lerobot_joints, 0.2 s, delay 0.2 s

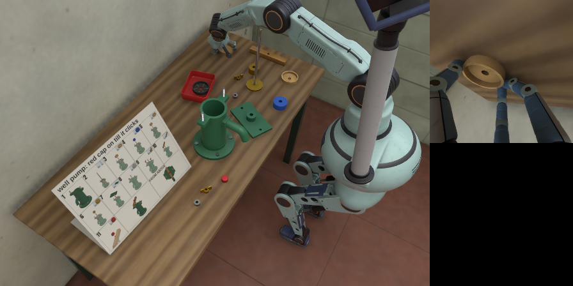R joints 10 60 60 -36 34 -15, 677 -222 737, 28 -41 -87, 84 54 1, 47, tips 0 -77 145, 5 6 147, -7 6 148. Torso joints 210. Base. Camera -79 982 1897, 32 -50 -80, -84 -54 0
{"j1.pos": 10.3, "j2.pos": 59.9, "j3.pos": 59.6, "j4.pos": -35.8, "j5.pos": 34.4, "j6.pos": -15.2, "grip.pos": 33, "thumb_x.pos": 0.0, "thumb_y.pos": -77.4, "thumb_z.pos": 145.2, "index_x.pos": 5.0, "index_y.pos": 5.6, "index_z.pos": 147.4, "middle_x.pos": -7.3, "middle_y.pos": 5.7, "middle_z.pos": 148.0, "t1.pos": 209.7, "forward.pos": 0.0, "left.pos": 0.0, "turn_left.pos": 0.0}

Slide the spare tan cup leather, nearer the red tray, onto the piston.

{"j1.pos": 10.4, "j2.pos": 57.5, "j3.pos": 60.9, "j4.pos": -34.9, "j5.pos": 35.2, "j6.pos": -16.5, "grip.pos": 20, "thumb_x.pos": 0.0, "thumb_y.pos": -61.9, "thumb_z.pos": 148.1, "index_x.pos": -7.0, "index_y.pos": -4.0, "index_z.pos": 138.1, "middle_x.pos": 7.4, "middle_y.pos": -3.9, "middle_z.pos": 138.6, "t1.pos": 209.7, "forward.pos": 0.0, "left.pos": 0.0, "turn_left.pos": 0.0}
